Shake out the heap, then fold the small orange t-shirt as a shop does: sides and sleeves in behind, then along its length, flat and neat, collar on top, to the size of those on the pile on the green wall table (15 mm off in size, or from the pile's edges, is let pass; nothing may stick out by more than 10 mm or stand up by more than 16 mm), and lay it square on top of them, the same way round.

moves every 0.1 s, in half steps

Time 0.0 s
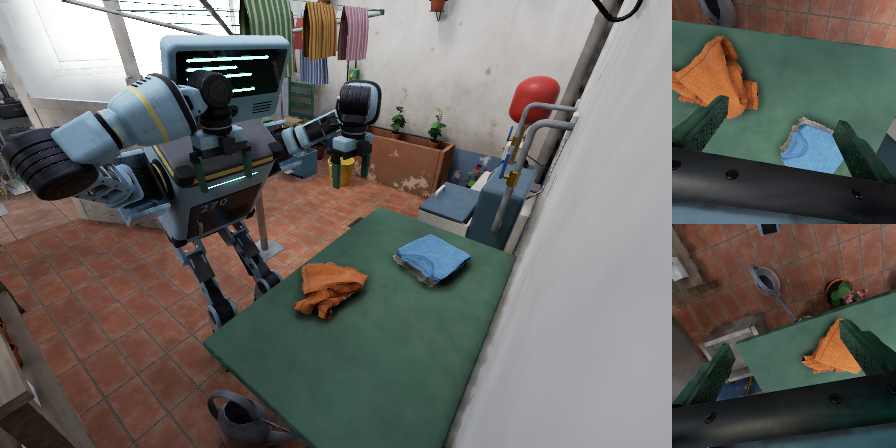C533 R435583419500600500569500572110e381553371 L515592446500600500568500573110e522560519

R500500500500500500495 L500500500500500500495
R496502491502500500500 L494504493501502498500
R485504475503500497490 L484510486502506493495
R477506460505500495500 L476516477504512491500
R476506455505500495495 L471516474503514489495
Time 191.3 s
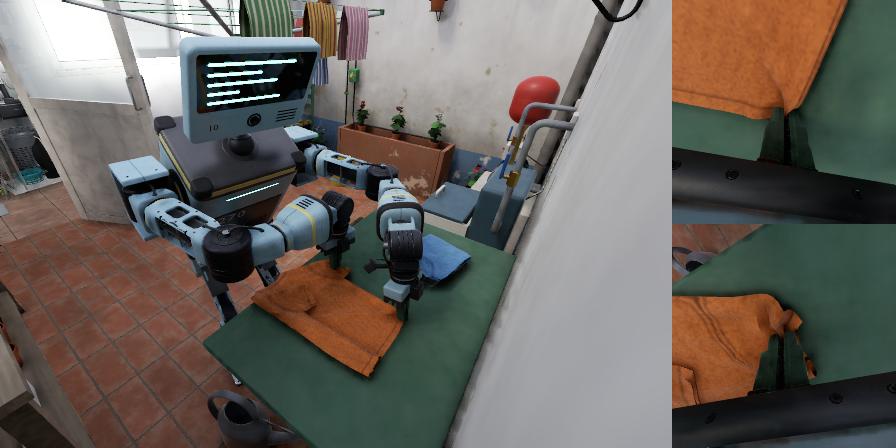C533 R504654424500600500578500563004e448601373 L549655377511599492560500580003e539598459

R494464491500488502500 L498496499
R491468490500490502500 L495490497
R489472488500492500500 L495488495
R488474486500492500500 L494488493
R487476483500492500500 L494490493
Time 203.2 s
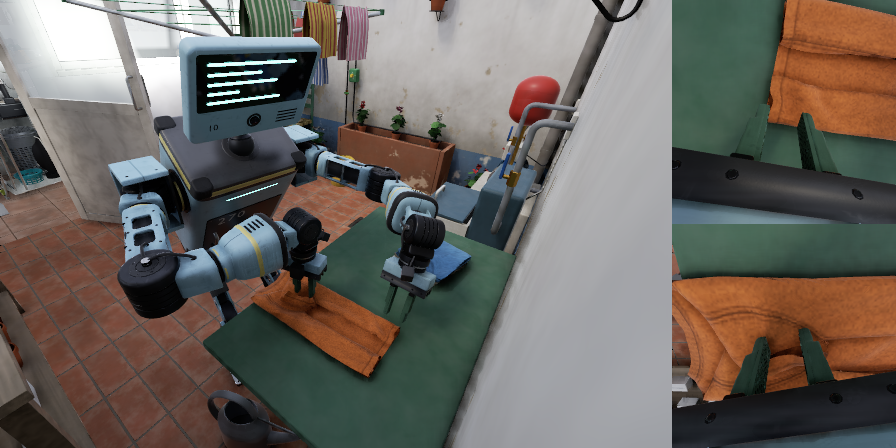C533 R483652394500600500592500460032e421600349 L540645370477593471421500561031e540601461

R498508492
R495504487
R492500484
R492500484
R494500483
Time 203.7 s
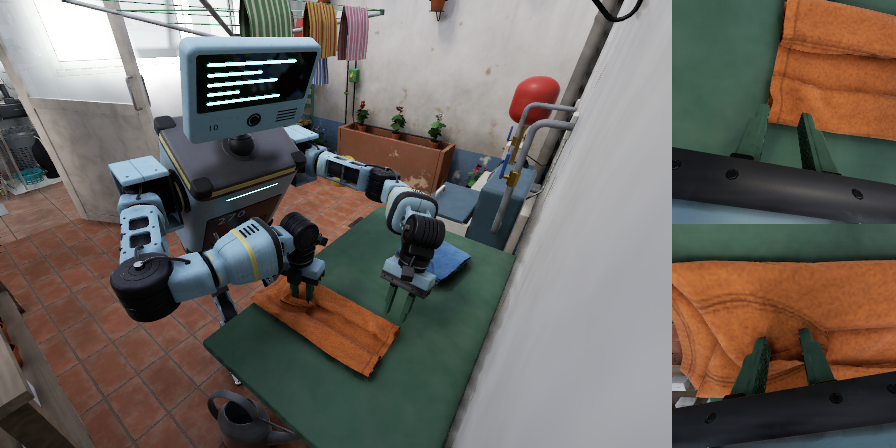C533 R482653390500600500592500460032e418601348 L540645369477593471421500561031e540601461

R494500483
R493500481
R491500482
R492500484
R494500483
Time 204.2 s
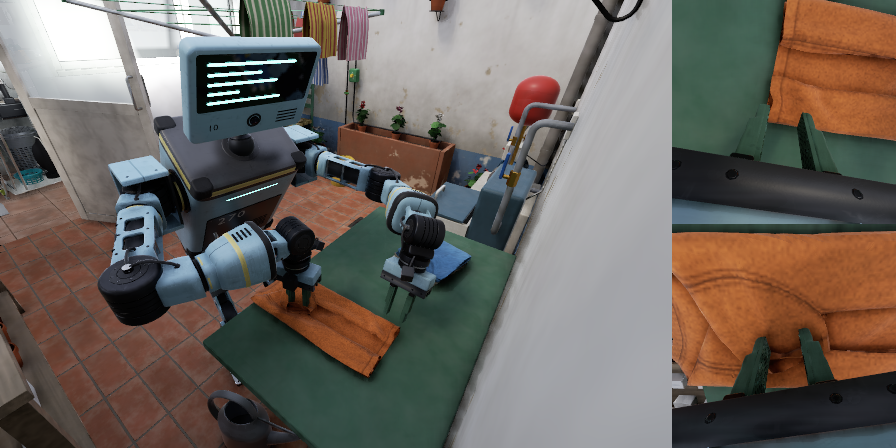C533 R480653386500600500592500460032e414601346 L540645369477593471421500561031e540601461

R494500483
R494498483
R494498483
R494498483
R494500483
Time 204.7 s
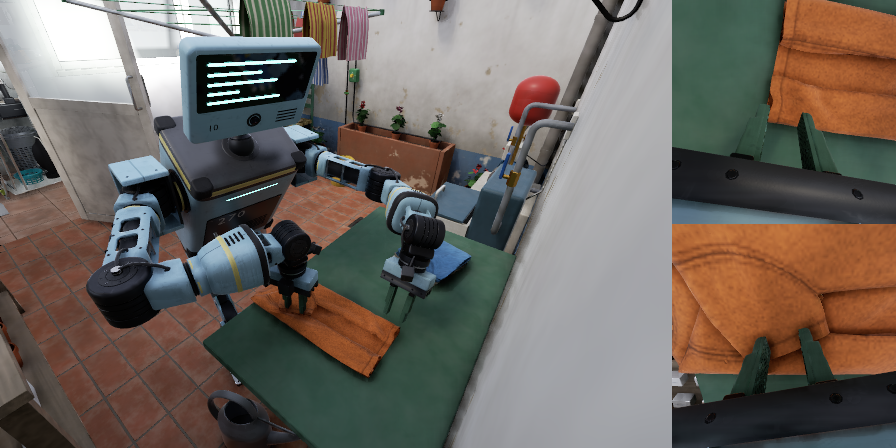C533 R478653381500600500592500460032e411601344 L540645370477593471421500561031e540601461

R494500483
R494500483
R494496485
R497484488
R501472489
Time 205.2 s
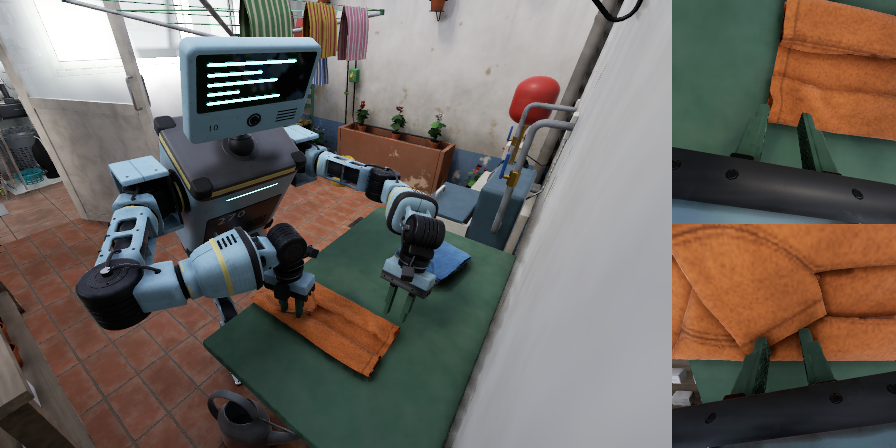C533 R476651377500600500592500460032e408600343 L540645369477593471421500561031e540601461

R504468491
R502468493
R501480496
hold
hold
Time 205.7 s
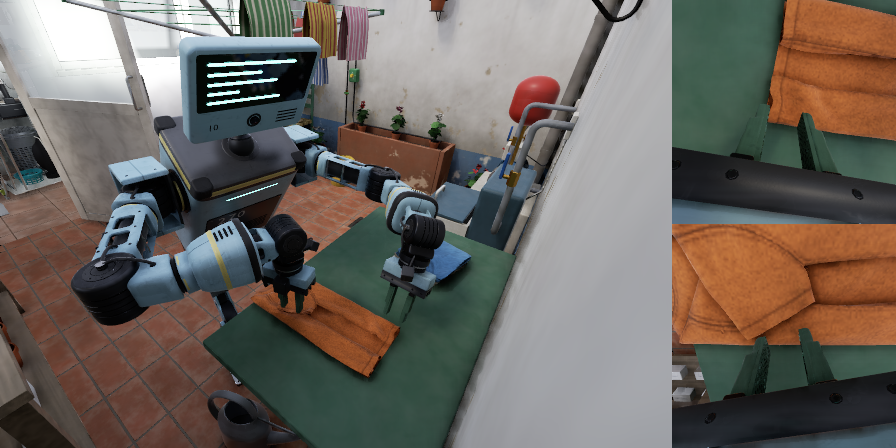C533 R477645375500600500592500460032e408597343 L540645370477593471421500561031e540601461

hold
R517502487503502497500 L500502500
R535502475507506496500 L500502498
R546504463511508493500 L500504498498498500500
R553504457513508493500 L500506498
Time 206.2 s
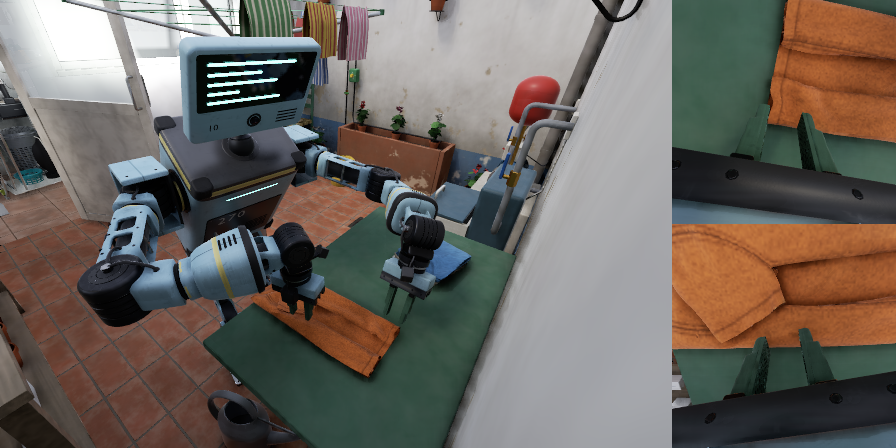C533 R484646369504600506590499456032e409598344 L540645369477593470420500560031e540601461

R560504452513510493500e518506508 L500506498
R565506448514512490497e528506511 L497506497
R567506446514512490500 L497506497
R569504445514510490500 L499504496500500500497
R569504447514510490500 L500506498
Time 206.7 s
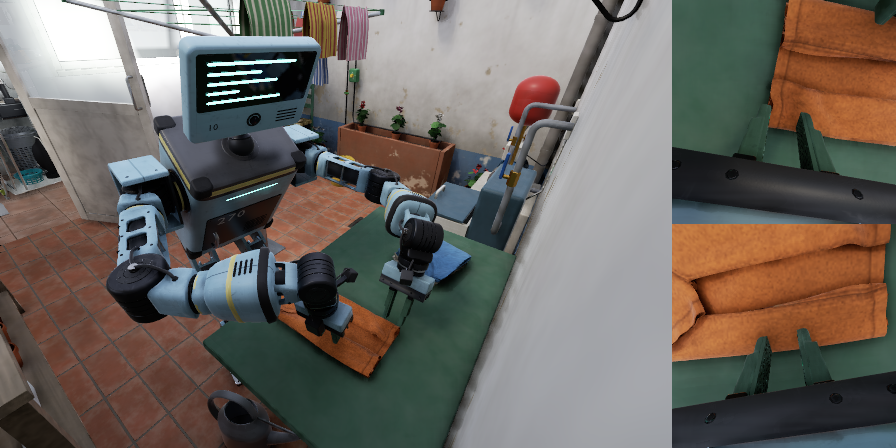C533 R502647355512597519585499448029e418601348 L540647368477593470420500560028e540602461

R567504448514512490500 L500504498
R564506451512512491500 L498506499
R558504454510510491500 L497504497
R548502461509508494500 L500504498
R540500469507506494500 L500502498
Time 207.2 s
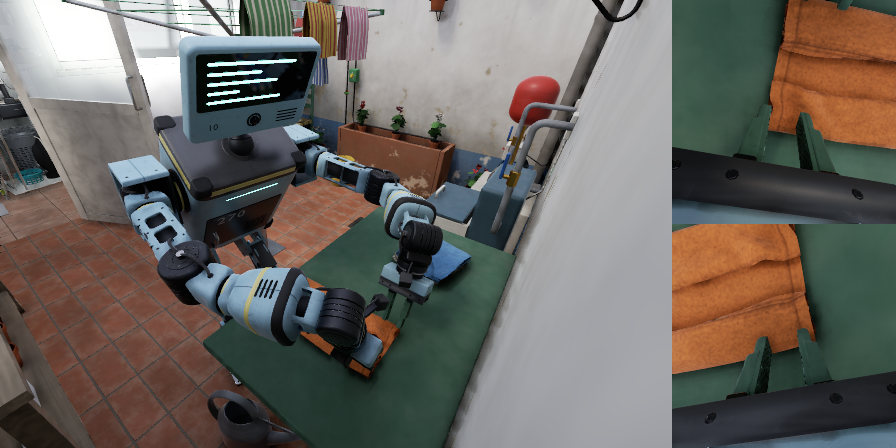C533 R516648344521594528580500440029e434601358 L539648368477593470420500560028e539603460

R524500481503504495500
hold
R501500498
R502500500500500500500
hold
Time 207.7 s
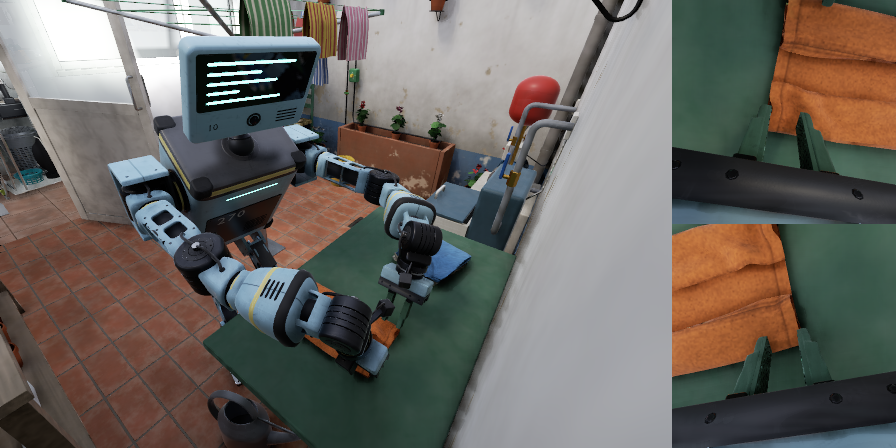C533 R519648341523593530579500439029e440600363 L539648368477593470420500560028e539603460

hold
hold
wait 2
R500500498
hold
hold
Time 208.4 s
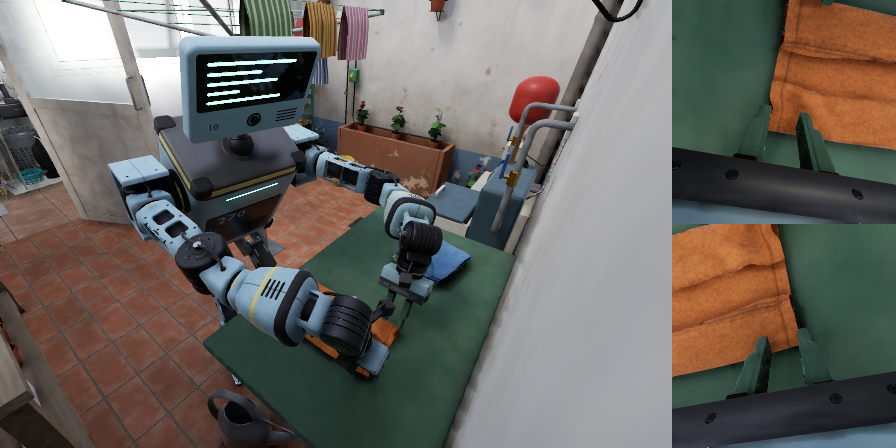C533 R519648341523593530579500439029e440600364 L539648368477593470420500560028e539603460

R499506504 L500508500
R500514506 L498518500
R500522506 L498524500
R502522508 L498524500
R501522510 L497524503
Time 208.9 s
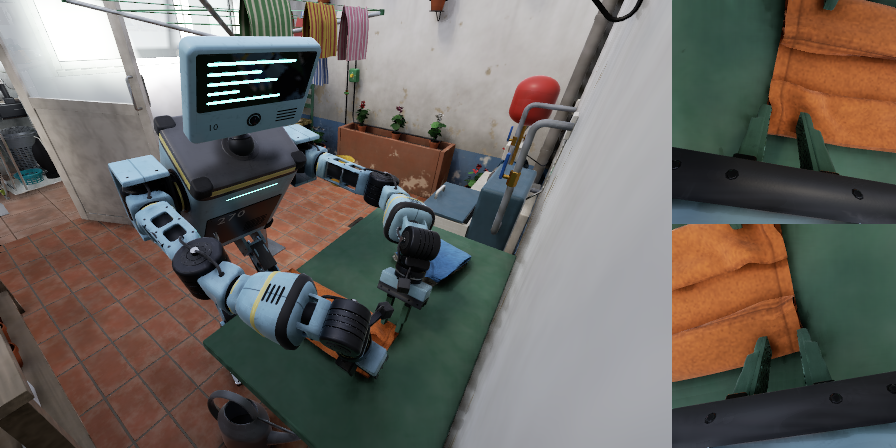C533 R519652343523593530579500439029e439602362 L539652368477593470420500560028e539605460

R500518508500500500497 L497520503
L498510500
R500504500500500500503
hold
hold
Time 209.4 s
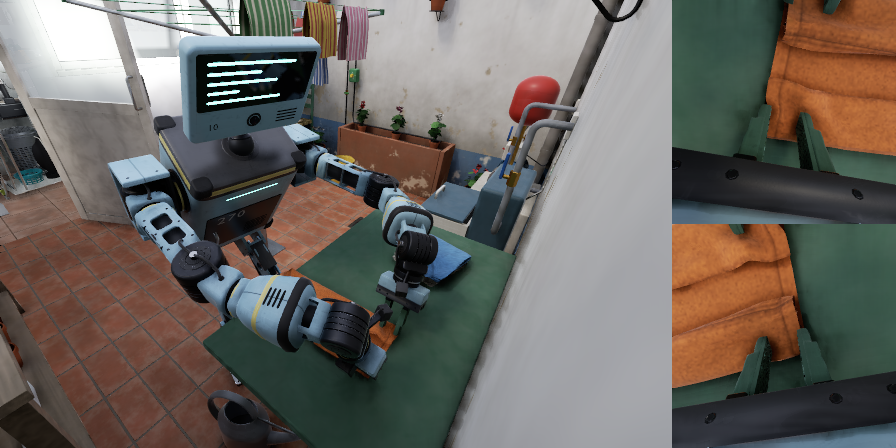C533 R519654344523593530579500439029e438604362 L539655368478593470420500560028e540606461

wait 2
L500502500
R500502502 L500504498
R502504501
R502506501
R500506502 L500504500
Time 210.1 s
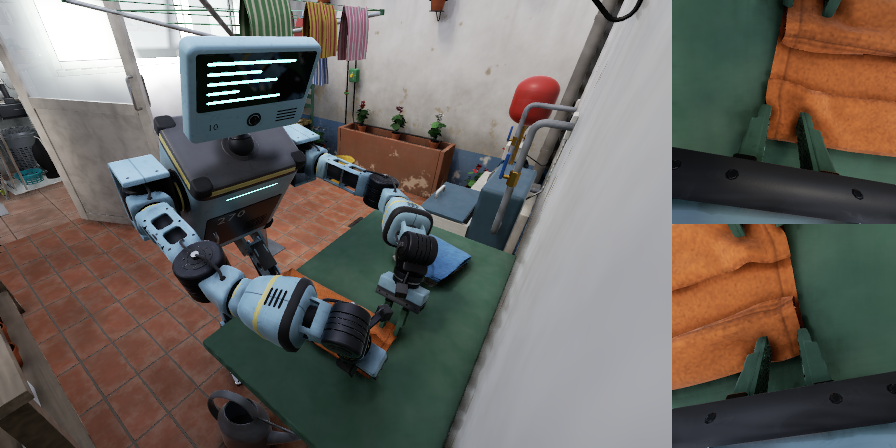C533 R519655344523593530579500439029e438604362 L538655368477593470420500560028e539607460

R500508502
hold
R500506500 L500504498
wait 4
L500504500
hold
L500504498
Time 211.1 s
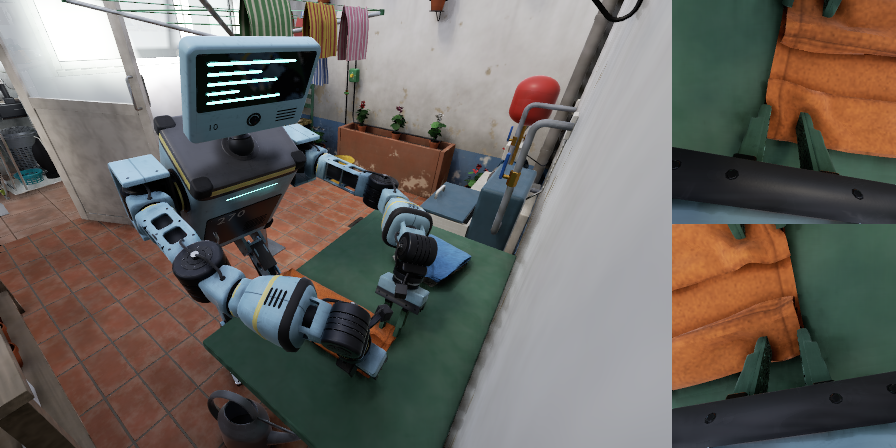C533 R519655344523593530579500439029e438604362 L538656368478593470420500560028e539607460

L500506498
R500508502500500500494 L498506500502502500495
R499506502 L497504503
R497506503500500502495 L497506503500500502490
R495508503 L497506503
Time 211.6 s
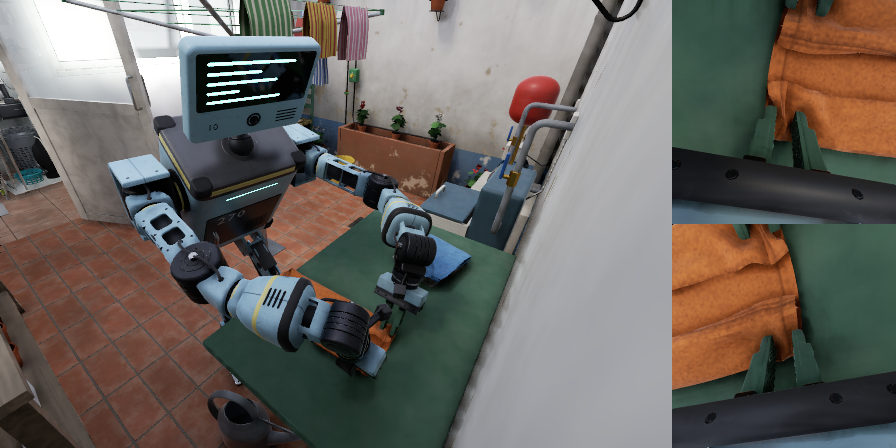C533 R519655345523593530579500439018e437604362 L538656368477593470421500561017e539607460

R495508503500500500494 L495504503500500500496
R495506503 L495506503
R495508503500500500496 L497506503500500500495
R495508505 L495506503
R495506503500500502495 L495506503502500500495
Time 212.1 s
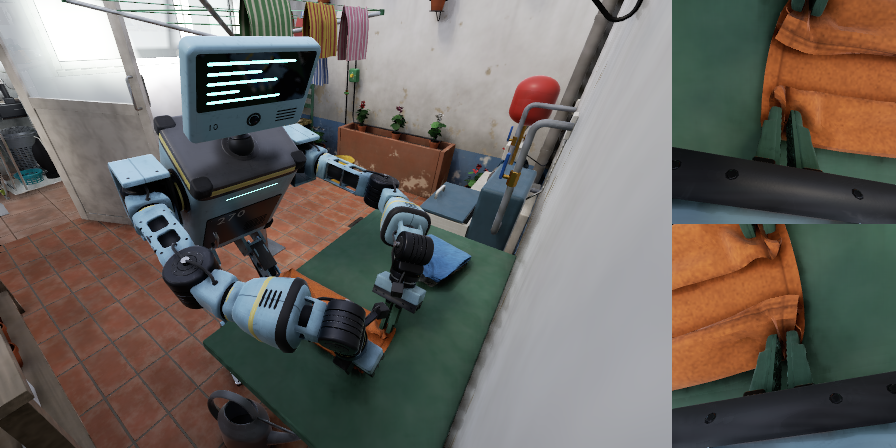C533 R518655346523593529579499439008e434605359 L536656369477593470421501561008e540607462

R495506503 L497506503
R497508503 L499506502
L499506502500500502500
R498506500
hold
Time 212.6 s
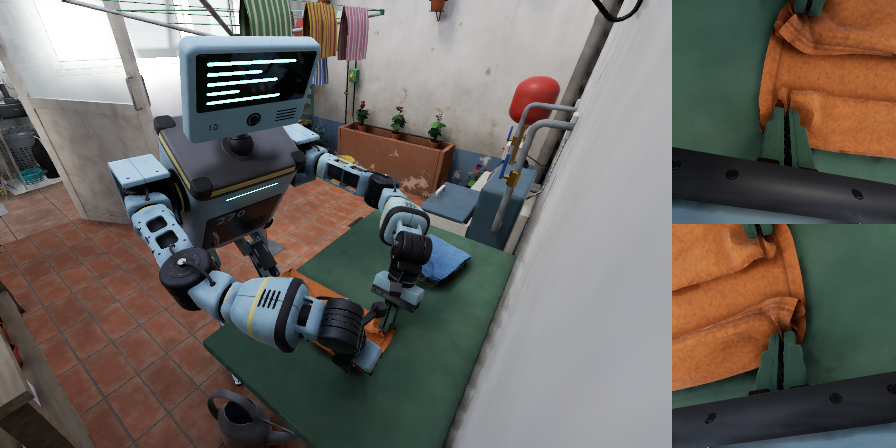C533 R517655346523593529579500439003e433606358 L536656369477593470421500561003e540607462

hold
hold
R498498500 L499496502502500500500
R496488501 L497486503
R495478503502500500500 L497476505
R493472506 L495470505
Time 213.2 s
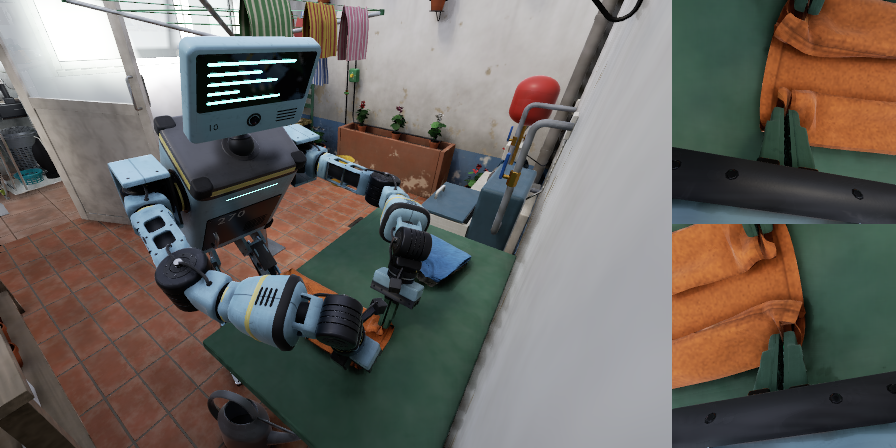C533 R516652347523593530579500439003e432605357 L535653370477593471420500561003e541606463

R491472504 L493468506
R491472504 L491470506
R491476506 L492474508
R491480506 L492478508
R495488503
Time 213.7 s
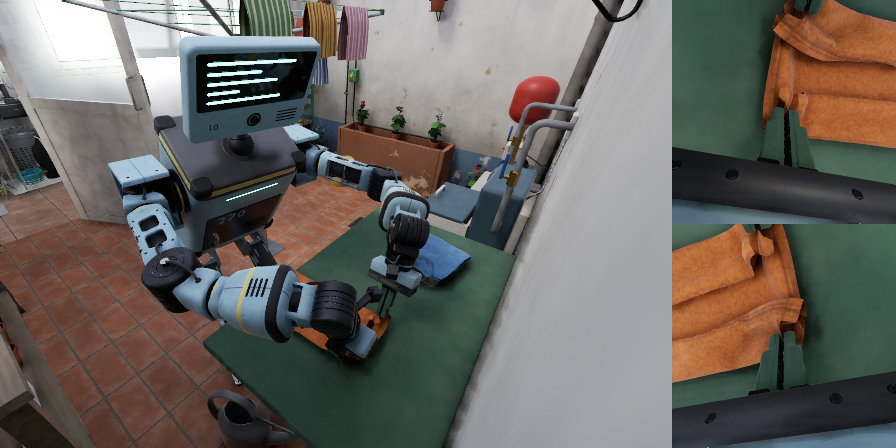C533 R514645348523593530579500439003e429602354 L533645372477593470421500561003e542603464

hold
L500500500
hold
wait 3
R498498500 L500498500
R493490506497500497500 L495490505497500497500
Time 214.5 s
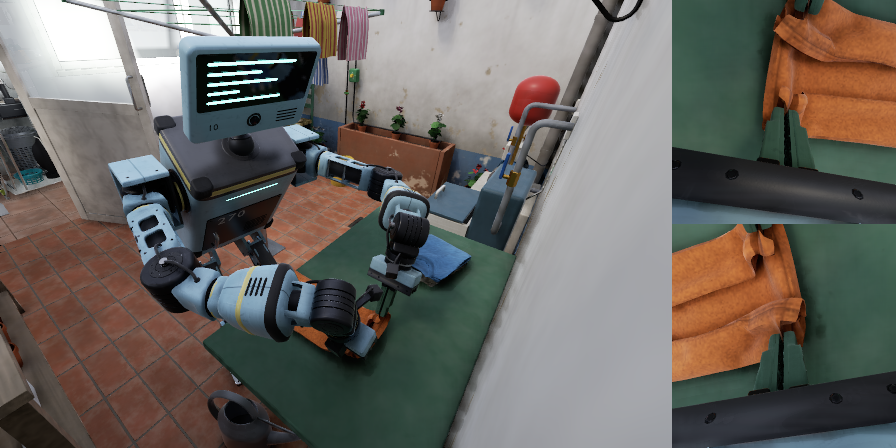C533 R514645348523593530579500439003e428602354 L533645372477593470421500561003e542602464

R488478509494500493500 L488478509494500493500
R483470513494500493500 L481470513494500491500
R479466516494500493500 L479468516494500493500
R477468516496498493500 L478470518494500493500
R476468519496498493500 L476470521494500493500
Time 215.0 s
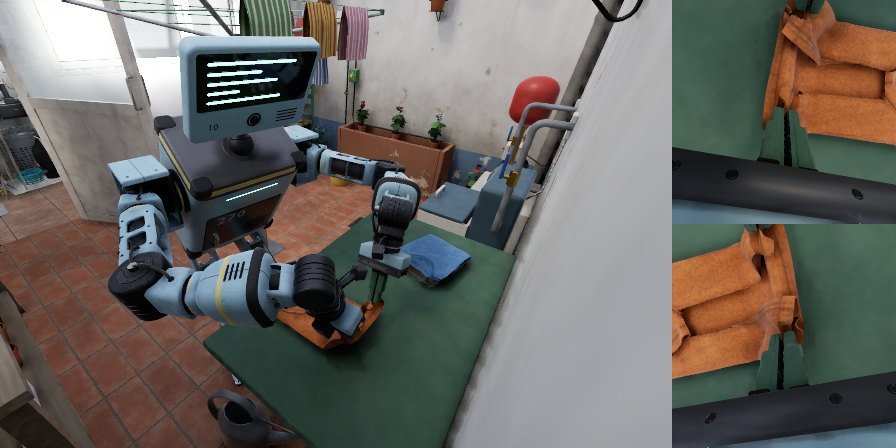C533 R508637352529592525579491440003e419600348 L528637376484592465421510560003e546599470

R474472521496500493500 L472472522496502493500
R472474522494500493500 L472474522496500493500
R474478519494500493500 L474478519494500493500
R479482516496500493500 L479482516494500493500
R488490509 L488490509
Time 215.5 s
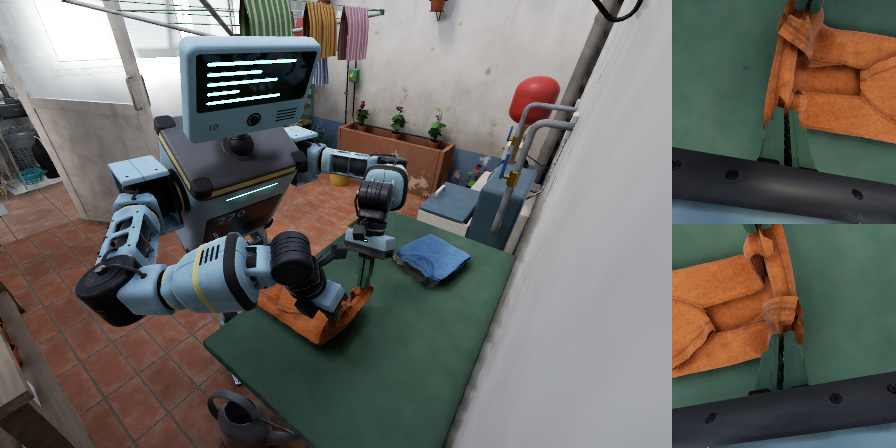C533 R502631357535591520578483440003e409599344 L521631381490591460422518560003e548596475

L497498503
hold
hold
hold
hold
B496499500
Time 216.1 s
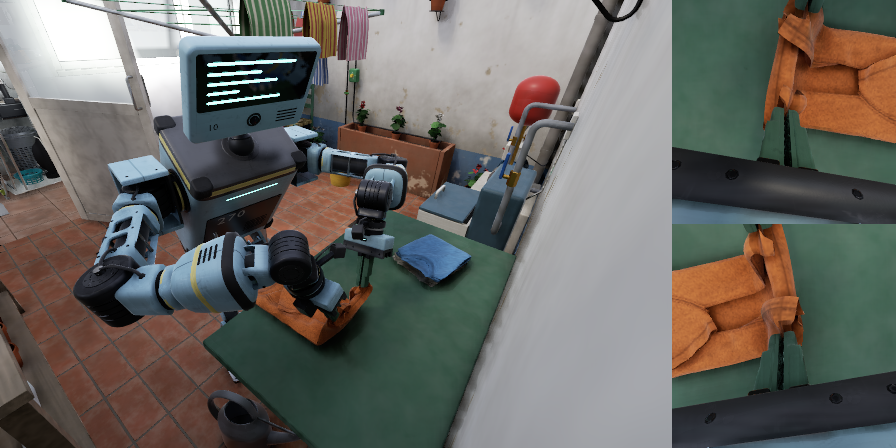C533 R502631357535591520578483440003e409599343 L521631381490591460422517560003e548596475

B486497500
R499498502498500499500 B472495500
B458492499
B448490499
B442489499
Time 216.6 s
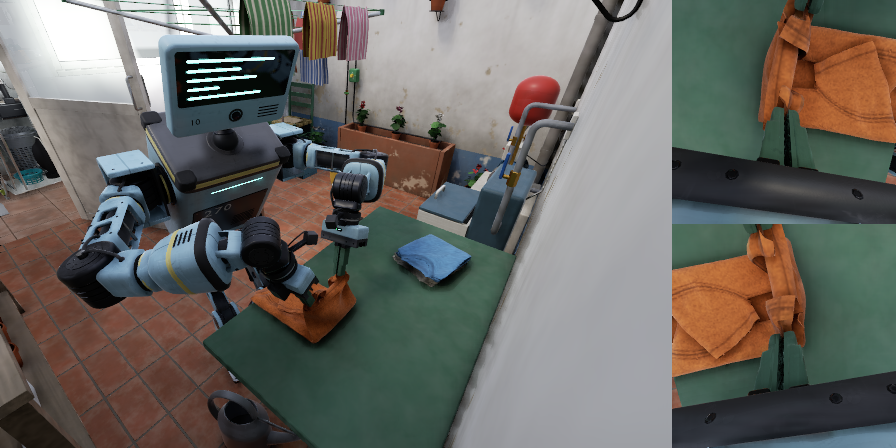C533 R485631369536591520578482440003e394599353 L504631393490591460422517560003e534596485

B442489499
B446490499
B454491499
B466493499
B480496499
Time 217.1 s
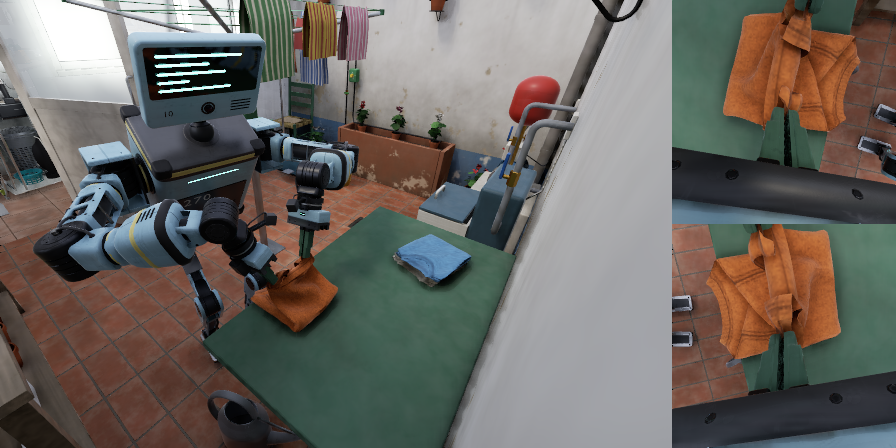C533 R464630384536591519578482440003e372599369 L483630407490591460422518560003e512596500

hold
hold
hold
hold
hold
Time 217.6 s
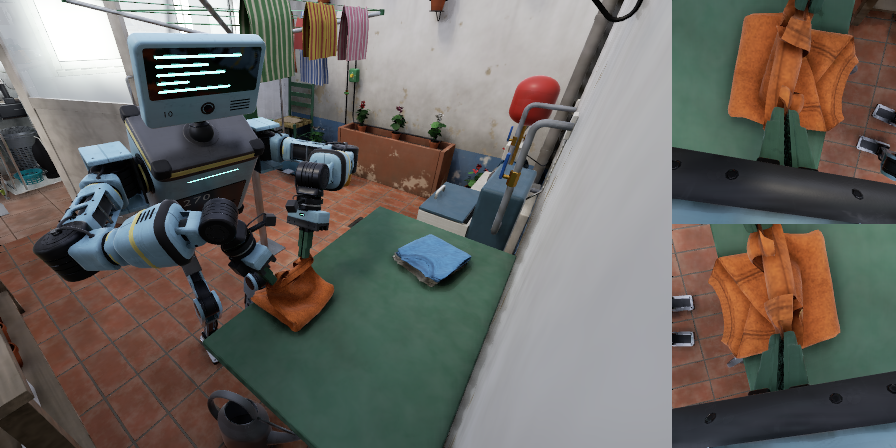C533 R464631383536591519578482440003e370599370 L483631407490591461422517560003e511596501

hold
L500500500
hold
hold
hold
R495508503499500496500 L495508505497500497500
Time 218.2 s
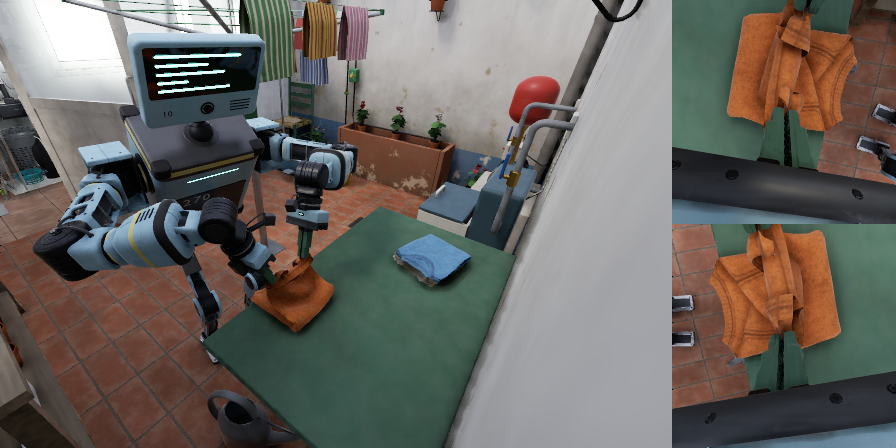C533 R464631384536591519578482440003e370599370 L483631407490591461422517560003e511596501

R488516509497500495500 L488516509495500495500
R483522513496500493500 L483524513494500493500
R483524513494500493500 L481526513494500493500
R483530513494500493500 L483530515496500493500
R483530513496498493500 L485530512494500493500
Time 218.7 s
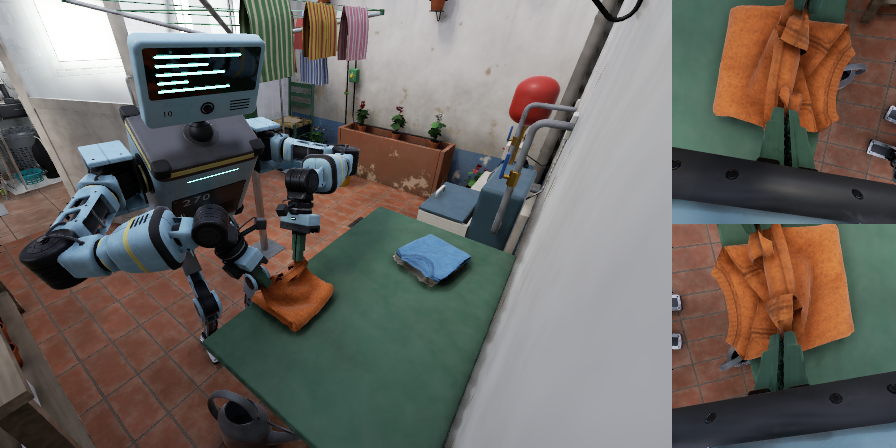C533 R460638387542590515577474441003e363603368 L479638411496590456423526559003e512598504

R485532512496500493500 L485532512494500493500
R486534512494500491500 L485534512494500493500
R486534510494500491500 L488534509494500493500
R487532507494500493500 L490532509494500493500
R491528506494500493500 L492530508496500491500
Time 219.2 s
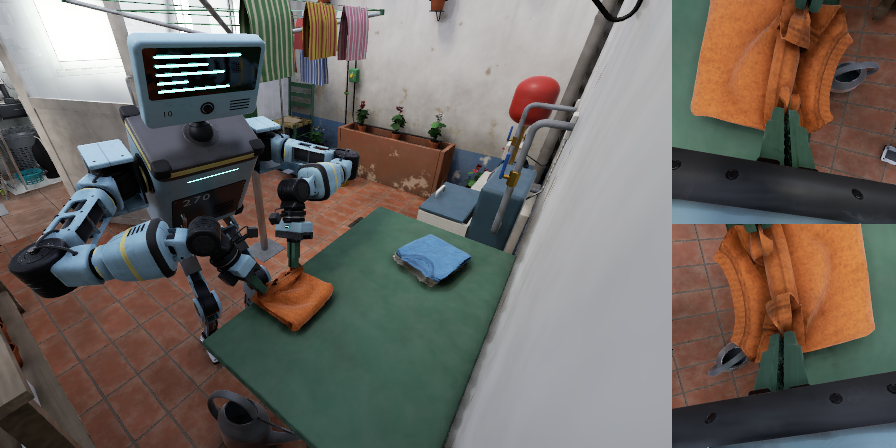C533 R456646390548587510574466443003e356608367 L475646413502587451425534557003e513603506

R495524505496500493500 L495524505496500493500
R497516503 L497514503497500497500
R498506500
L500500500
R500498500498500500500
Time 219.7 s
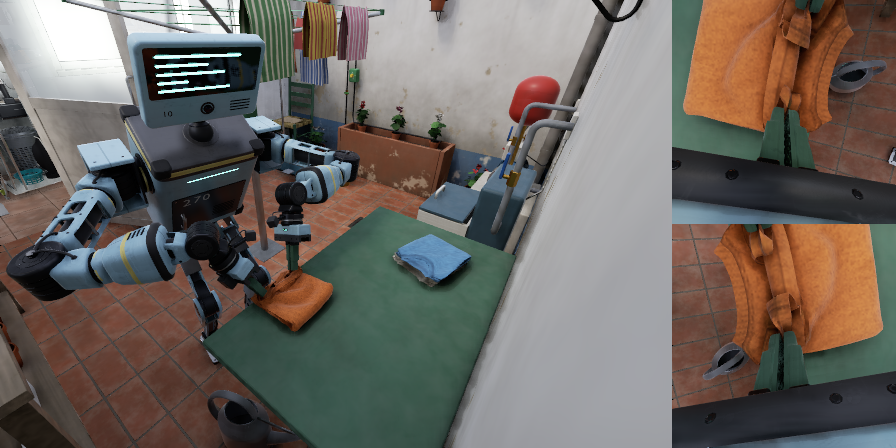C533 R455649390550586509573463443003e354610367 L475649414504586449426537557003e513605507

hold
hold
R500504500506500507500 L500506498506500507500
R500508500512500515500 L500510498512500514500
R501508498515500519500 L502510500515500519500
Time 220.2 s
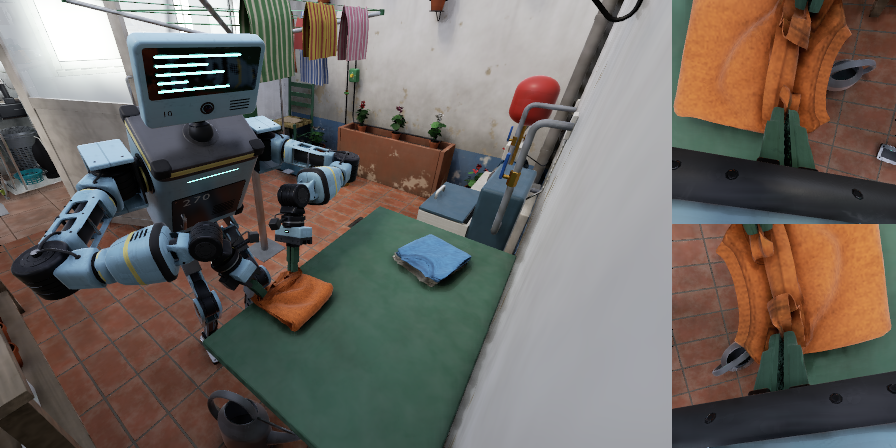C533 R455650390546588512575469442003e356610368 L474650414500588453425531558003e513606506

R501508498516500521510 L502508500516500521510
R500506500515500519507 L500506500513500519507
R498502500512500515513 L498504500512500515510e499496494
R497500503506500509500 L497502503
R495500505503500503514 L495500503502500501512
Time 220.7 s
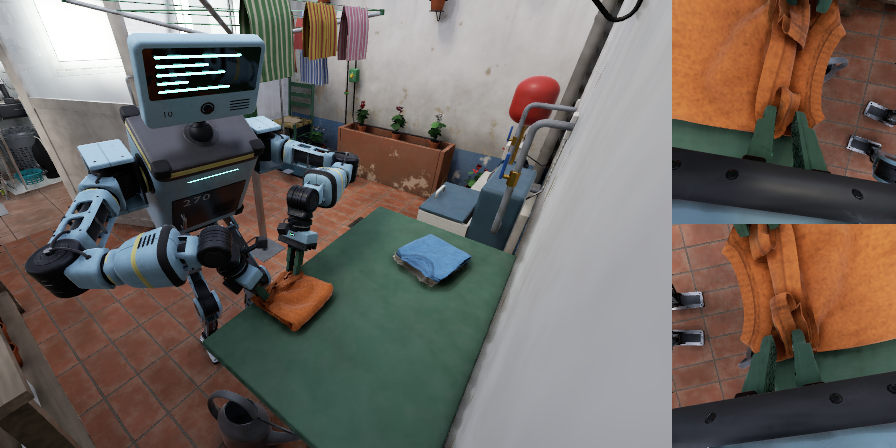C533 R455651390532592523579487439018e362609369 L474652414487592463421513560018e512605505

R493500506 L493500506
R493500504 L493500506
R493502504 L493500506
R493502506 L493500506
R491500506 L491500506
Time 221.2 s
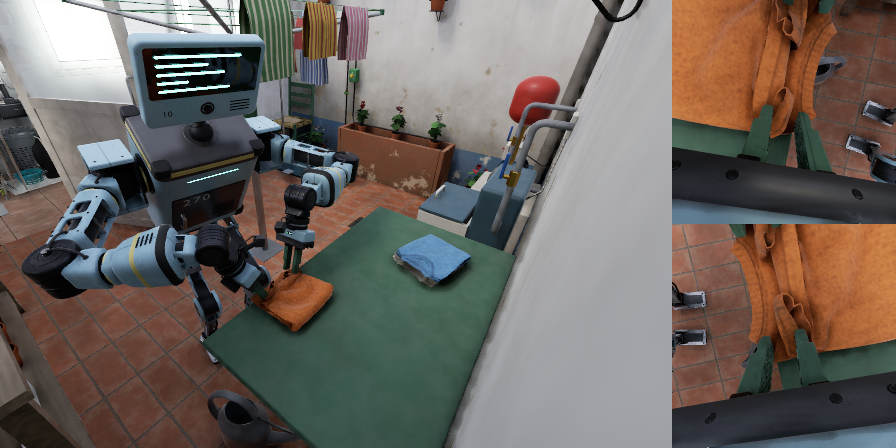C533 R453651392532592523579488439024e361610368 L472651416487592463421513560024e512606505

R487500507 L490500509
R486500510 L488500509
R488500511e489492497 L488502509
R491500506 L491502506
R496500501
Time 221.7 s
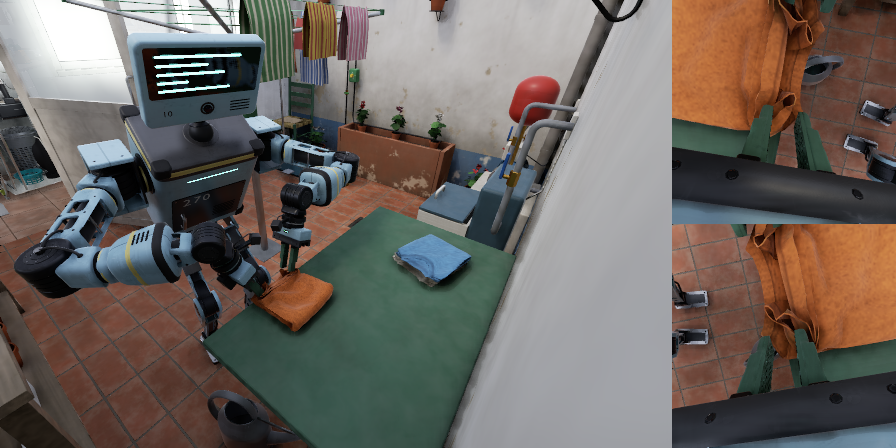C533 R450651394532592523579488439024e358609368 L470652418487592463421513560024e512606506

R500500500
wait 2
R495502505 L493500506500500502500
R488502509498500500500 L488502509
R484502510 L485504512500500502500
R485502512 L485504512
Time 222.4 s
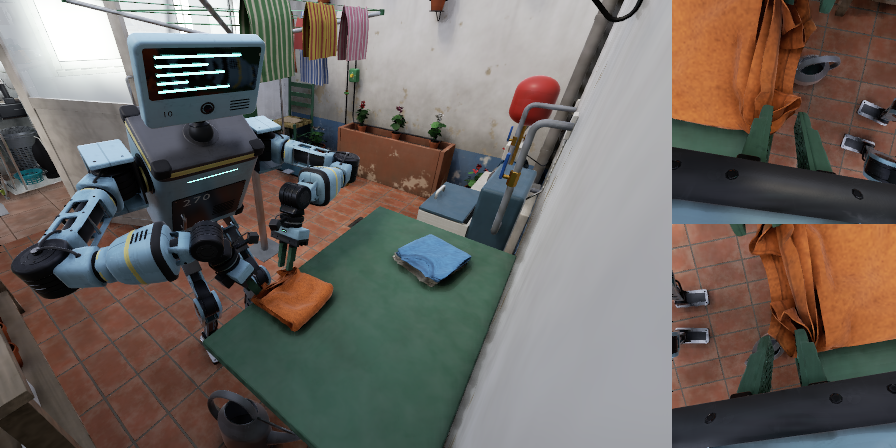C533 R448651395532592522579487439024e357609367 L467652419486592463421512560024e513606506

R486504512500500498500 L486504512498500500500
R486504512499500496500 L486504512497500497500
R484504510497500495500 L485504512497500495500
R485502512494500493500 L484502510494502493500
R485502512494500491500 L485502512494500491500
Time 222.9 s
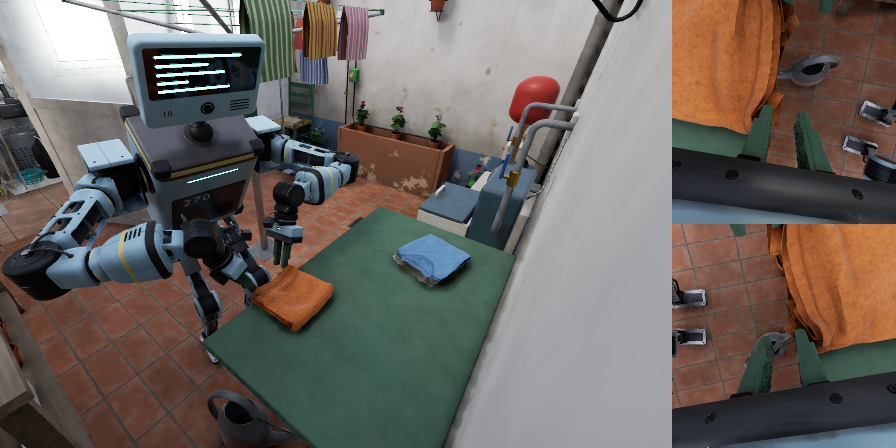C533 R444652399536591520578483440024e352610367 L463653422489591461422516560024e513607507

R485500512493500489500 L485502512493500489500
R482498511491500488500 L483498513491500488500
R485494512491500488500 L485494512490500486500
R490496509494498491500 L490496509494500491500
hold
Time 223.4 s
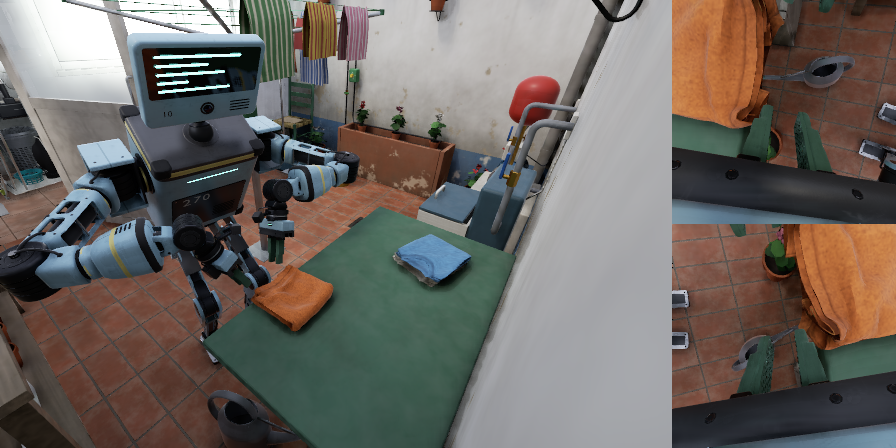C533 R441651402544589513576471441024e345610367 L460652425498589454424528559024e513607507

R500502500500500500500
hold
R500500500
R500498500500500498512 L500498500500500498512
R500490500495498489500 L499492502497498486500
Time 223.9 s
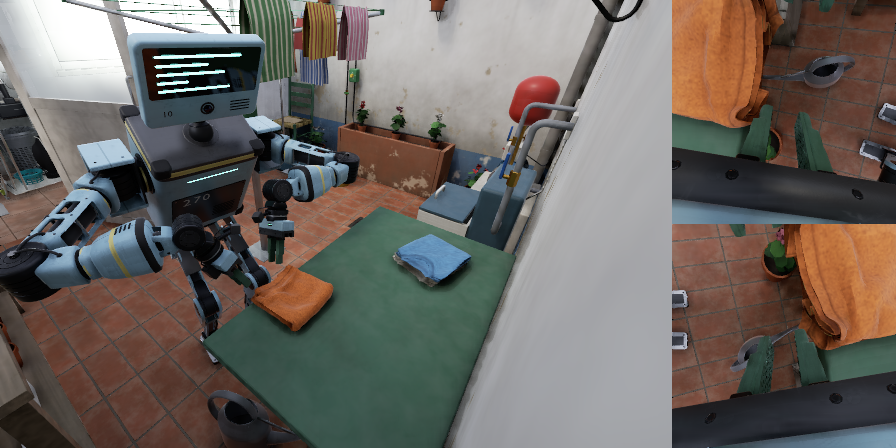C533 R441651402545588513576470442024e345610367 L460652425499589454424529558031e513607507

R499484502491498480528 L495488505494496475520e491476471
R500486500491498473500 L497488503494494469500
R504492499490496470540 L504492499495492466519
R513500493490494470528 L513500493495490466500
R520506489490494470524 L520506489495490464513
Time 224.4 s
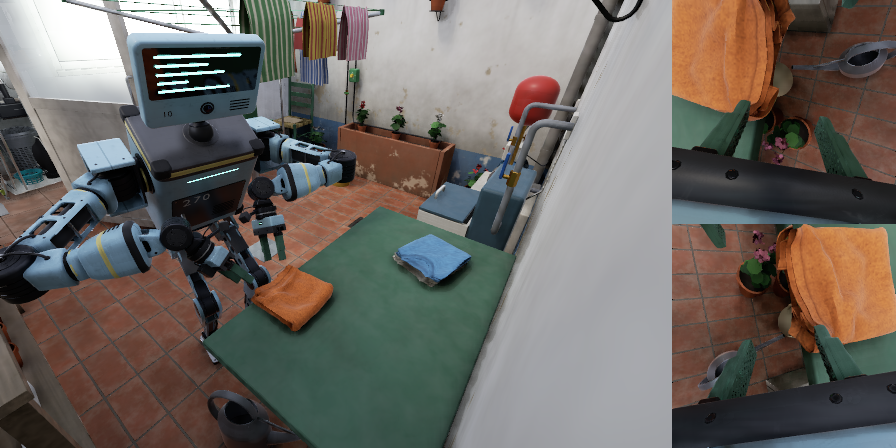C533 R442649401564576507568448448068e336613367 L460650425525583450432552552068e509602497

R527512483490494470500 L527512483495488466500
R530516480491492471500 L530514480494486469500
R530518480492492475500e491518506 L532518479495488472500
R528518480493494481496 L530518480498488476496
R521520484496494485500 L523520486499490482500e480498472
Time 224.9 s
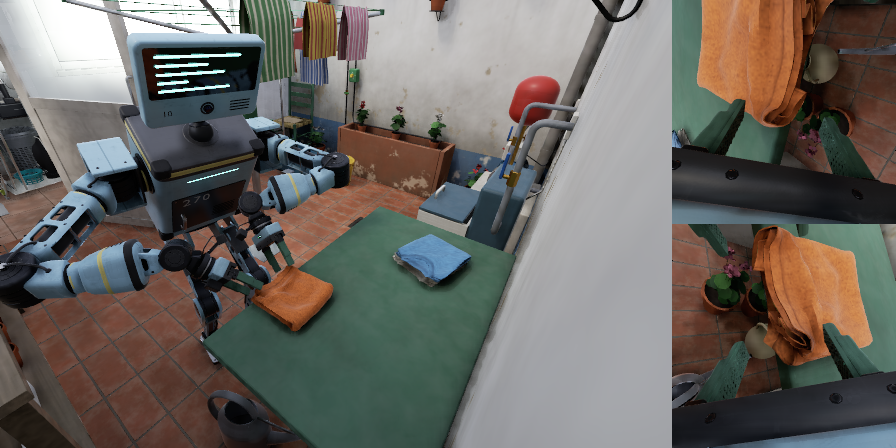C533 R449653396580560506556429457075e333619369 L468654420552570452444571543074e503602488

R514522490499494488495 L514522490501492487496e481494474
R509516494 L509516494500494494500e488496485
R504510499 L503510497
R502506500 L502506500
hold
